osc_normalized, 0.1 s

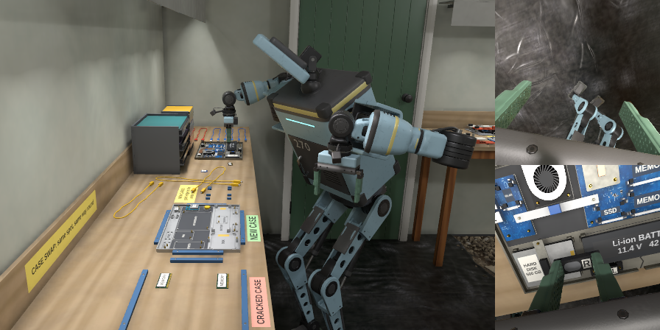R 107 -656 80, -1 0 -100, -52 -85 1, 35. L 333 389 152, 0 0 -100, 47 -88 0, 110. Base. Camera 1192 1278 591, -51 -82 -28, -85 52 1

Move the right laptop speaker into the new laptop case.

[0.102, 0.111, 0.009, -0.002, -0.008, 0.012, 0.42, 0.000, 0.000, 0.000, 0.000, 0.000, 0.000, -1.00, 0.000, 0.000, 0.000]
